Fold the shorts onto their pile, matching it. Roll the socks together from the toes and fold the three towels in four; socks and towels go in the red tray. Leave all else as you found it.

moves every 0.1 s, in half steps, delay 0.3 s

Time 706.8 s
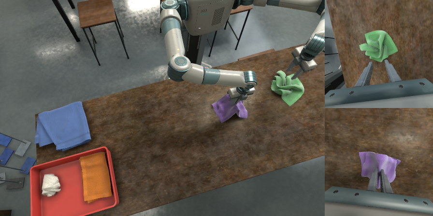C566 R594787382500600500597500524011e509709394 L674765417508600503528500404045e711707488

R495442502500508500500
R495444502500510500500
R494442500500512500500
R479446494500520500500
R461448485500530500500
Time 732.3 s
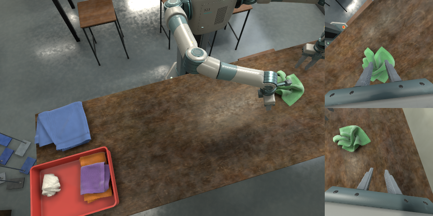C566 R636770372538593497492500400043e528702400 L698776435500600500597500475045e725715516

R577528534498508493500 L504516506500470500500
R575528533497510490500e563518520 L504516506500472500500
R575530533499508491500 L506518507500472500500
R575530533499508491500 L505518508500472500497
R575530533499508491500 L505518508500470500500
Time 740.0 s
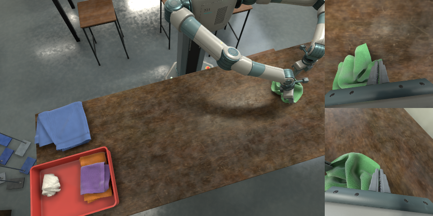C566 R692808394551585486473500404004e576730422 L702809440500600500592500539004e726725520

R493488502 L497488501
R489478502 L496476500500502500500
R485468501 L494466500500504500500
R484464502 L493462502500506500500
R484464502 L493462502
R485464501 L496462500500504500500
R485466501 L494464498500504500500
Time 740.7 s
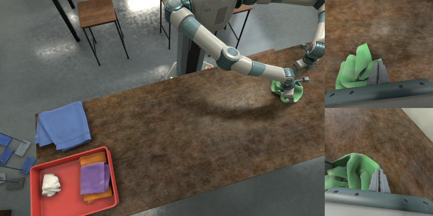C566 R690804394551585485473500404003e574728421 L702805439500600500593500538004e726724520

R486466503 L494464498500504500500
R487466501 L494464500500504500500
R487468501 L496464500500504500500
R489476502 L496474500500504500500
hold
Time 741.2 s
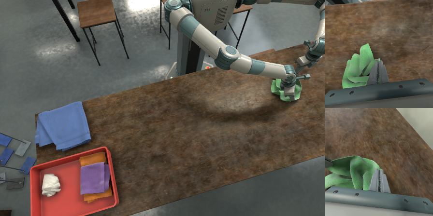C566 R688797394551585485473500404003e571722418 L701797439500600500594500535004e726721520

L497496501
hold
hold
hold
hold
R478480496e488488491 L490478494498510499500
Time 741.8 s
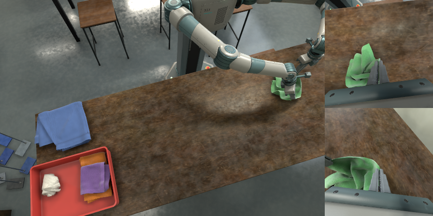C566 R687794394551585486473500404003e569719416 L701794439500600500594500533004e726720520

R461462491503500499500e466472478 L482460485498518499500
R447446486505498498500e449462470 L476446478496524500500
R445444487507498498500e447472471 L474444477497526501500
R445444487506498500500e450474474 L476444478497526501500
R447444488504498500500e449472476 L478444479497526501500
R447444488504498500500 L478446479496526500500
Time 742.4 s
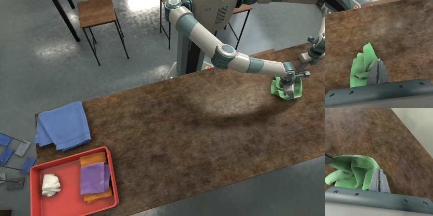C566 R682789392552585486473501404003e563714413 L699789436500600499597501525004e725718518

R447444488504498500500 L478446479496528500500
R447446488506498500500 L476444478496528500500
R447446488506498500500 L476444478497526503500
R447446488507498498500 L476444478497526503500
R445446487 L474446477497526501500
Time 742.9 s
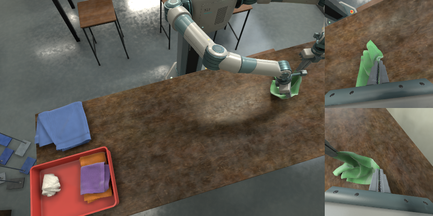C566 R670776389552585491474505403003e550706407 L695777431498600496600502504004e724714514

R439446485504498500500 L466448472497528501500
R434448483504498500500 L457448466496528500500
R427450483506498500500 L451450462496530500500
R427452483507498498500 L451452462497530501500
R427450483 L451450462497530501500e475474443
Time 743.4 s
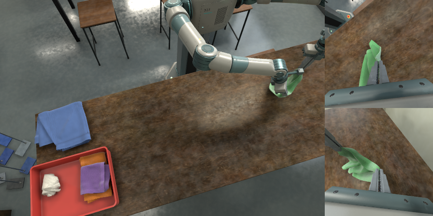C566 R658765386553585494475509403003e538700403 L689765425496600495599503484004e722710508

R427450483504498500500 L449450461497530501500e473470447
R427450483506498500500 L448450463497530501500
R427452483506498500500 L450452463497530501500
R427452483506498500500 L451450462497530501500
R427452483506498500500 L451452462496528500500
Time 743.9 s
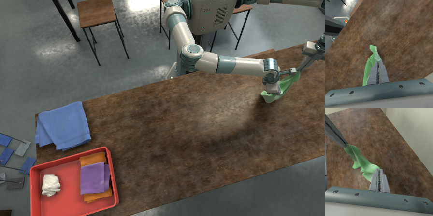C566 R642754381554584498477513404003e522696400 L679754416494600494592503461004e718704496

R427450483505498498500 L449450461496530500500
R427450483505498498500 L448450463497530501500
R427450483504498500500 L448450463497530501500
R427454483506498500500 L448452463497528501500
R427462483506500500500e455492504 L446460462496526500500
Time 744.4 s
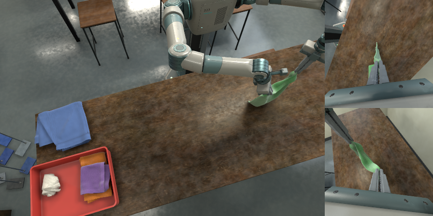C566 R627743376554584503478517404003e508694399 L668743407491599493581503441004e711699485

R427470485506498500500 L441470464498524499500
R427476485 L438478465498524499500
R427478485504498500500 L436478465498524499500
R429480485504498500500 L439478464497524501500
R429480483506500500500 L439478464497522501500
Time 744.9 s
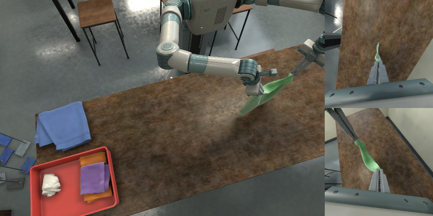C566 R611734372554584507479521405003e496692400 L657734398489599494567503426004e702694474

R429480483 L438478465497522501500
R429478483504498501500 L438480465498522499500
R429478485504498501500 L438478465496522499500
R429478485506498500500 L440478466496522499500e439482457
R430478486 L440478466497522501500
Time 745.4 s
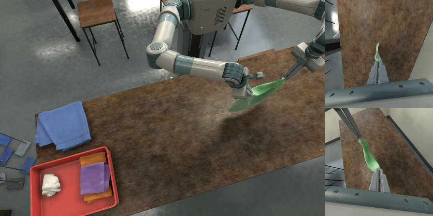C566 R596730368555583510480524405003e485693401 L644730390488599495554502416004e691691463

R430478486504498500500 L440478466497522501500
R430478486504498501500 L440480466497524501500
R434480487504498501500e480496507 L444480468498522499500
R456486492 L461486479498516499500
R479492498502500501500
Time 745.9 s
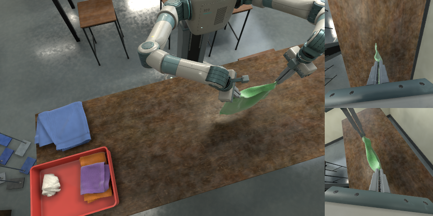C566 R579725363554583513481528406003e476694403 L629725381487599496537501407004e678687454

hold
L505498504
R505498504
hold
hold
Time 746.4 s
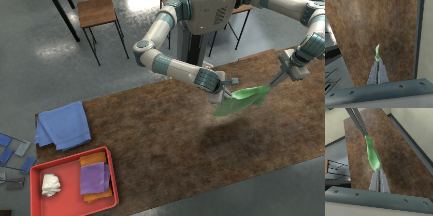C566 R569723361554583515482530406003e472693405 L621723376487599496528500404004e669685449

hold
R503498503
hold
hold
hold
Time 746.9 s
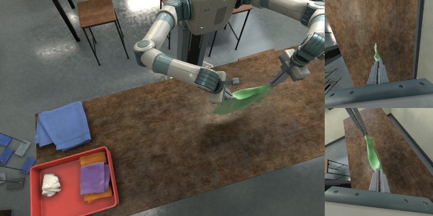C566 R569723361554583515481529406003e472693405 L621723376487599496528500404004e669685449

R500498504
hold
hold
hold
hold
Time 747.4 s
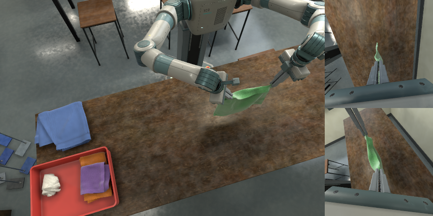C566 R570723361554583515481529406003e472693405 L621723376487599496528500404004e669685449

hold
hold
hold
hold
hold
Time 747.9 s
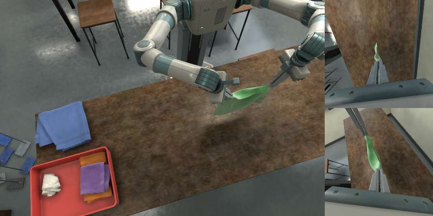C566 R570723361554583515481529406003e472693405 L621723376487599496528500404004e669685449

hold
hold
hold
hold
hold
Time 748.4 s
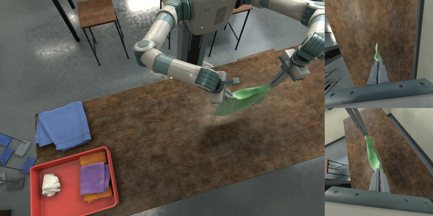C566 R570723361554583515481529406003e472693405 L621723376487599496528500404004e669685449

hold
hold
hold
hold
hold
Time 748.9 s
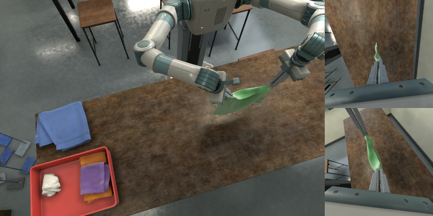C566 R570723361554583515481529406003e472693405 L621723376487599496528500404004e669685449

hold
R495504502 L507506505
R487512499 L514512508
R484518498 L520518510
R484518498 L518518509
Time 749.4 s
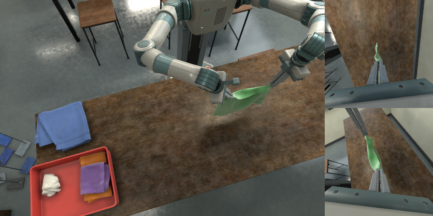C566 R570723361554583515481529406003e472693405 L621723376487599496528500404004e669685449

R489512500 L514512508
L507504505
hold
hold
hold
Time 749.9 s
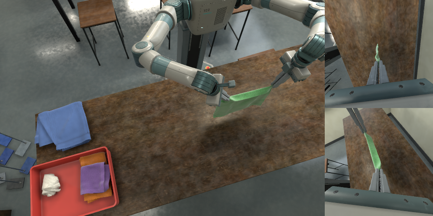C566 R567726360554583515481529406002e470695405 L625726377487599496528500404004e673688450

hold
hold
R503496503 L502498505
L504498506
hold
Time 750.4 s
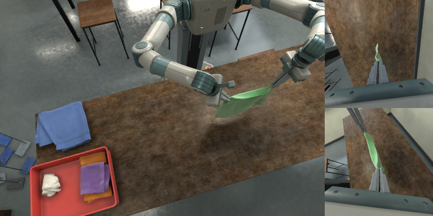C566 R567726360554583515482529406002e470695405 L625726377487599496528500404004e673688450

hold
hold
hold
hold
hold
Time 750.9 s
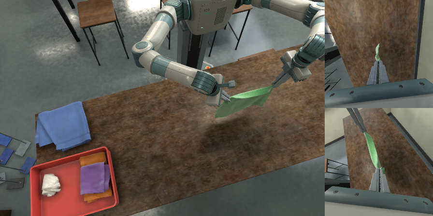C566 R567726360554583515482529406002e470695405 L625726377487599496528500404004e673688450

R500498504
hold
hold
hold
hold
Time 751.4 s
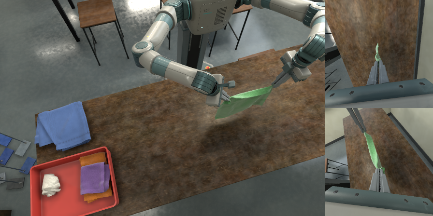C566 R567726360554583515482529406002e470695405 L625726377487599496528500404004e673688450

hold
hold
hold
hold
hold
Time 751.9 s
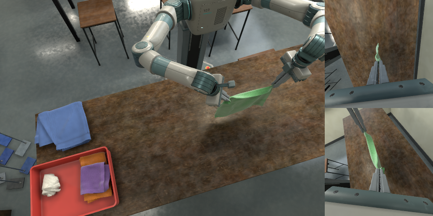C566 R567726360554583515482529406002e470695405 L625726377487599496528500404004e673688450

hold
hold
hold
hold
hold
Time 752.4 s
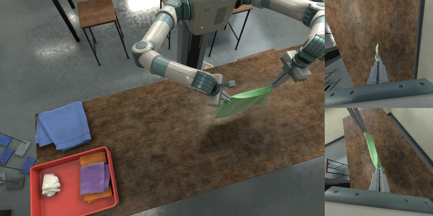C566 R567726360554583515482529406002e470695405 L625726377487599496528500404004e673688450

hold
hold
hold
hold
hold
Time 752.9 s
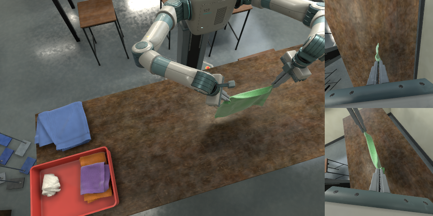C566 R567726360554583515482529406002e470695405 L625726377487599496528500404004e673688450

hold
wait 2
R502524507 L498524506
R501552509 L497552507
R501574509 L497574507
R501574509 L497576507
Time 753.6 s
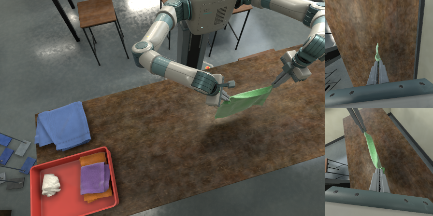C566 R567726360554583515482529406002e470695405 L625726377487599496528500404004e673688450

R498564516 L496564516
R496548526 L494548526
R493536529 L492538531
R492534531e481514505 L492534531
R493536529 L493534529
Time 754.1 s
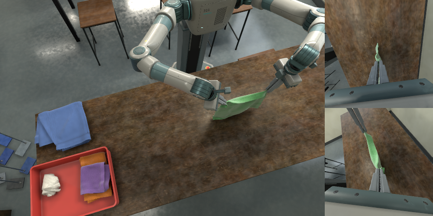C566 R567742362554583516482530406002e466703405 L624742379487599496528500404004e678696451

R493536529 L493536529
R491536533 L491538533
R492536538 L492538538
R490538543 L490538543
R490538543 L489538545
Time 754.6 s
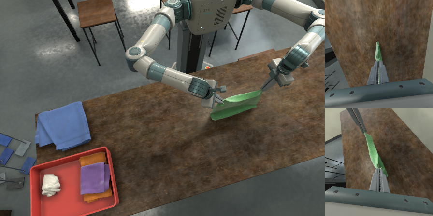C566 R565750369554583515481529406002e460706406 L622750385487599496528500404004e683701453

R488538542 L490538543e519518512
R489538541 L490538541
R488540542 L490538541
R490540543 L490540543
R489538545 L488538547
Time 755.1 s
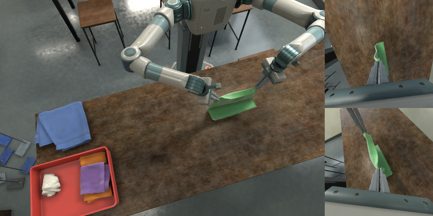C566 R562759377554583515481529406002e453710409 L620759394487599496528499404004e688705456

R488538549 L488538549
R487538551 L487538551
R487538551e477510515 L487540551
R487540551 L487540551
R487540551 L487540551
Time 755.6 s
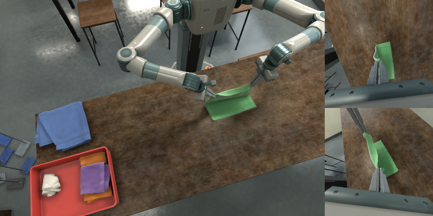C566 R560769387554583515481529406002e447715413 L617769404487599496528500404004e692710459

R487538551 L487540551
R488536547 L488538549e512516509
R491526535 L491524533
hold
L500502506
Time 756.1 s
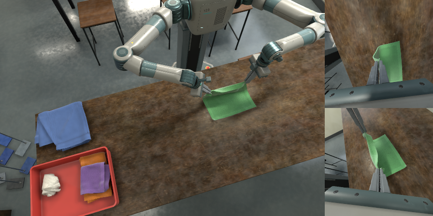C566 R556778398554583515481529406002e441718417 L614778415487599496528500404004e695715461

hold
hold
hold
hold
hold
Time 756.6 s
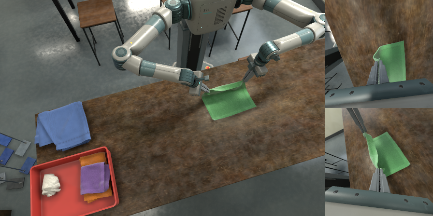C566 R556781401554583516482530406002e439719418 L613781418487599496528500404004e696716462

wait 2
R509496488504500501500 L507496494504500501500
R516496474505500504500 L513496488507500503500
R524496466507500505500 L517496483509498504500
R525498463506500507500 L520498482509498504500
R523502464506502507500 L519502477510498502500
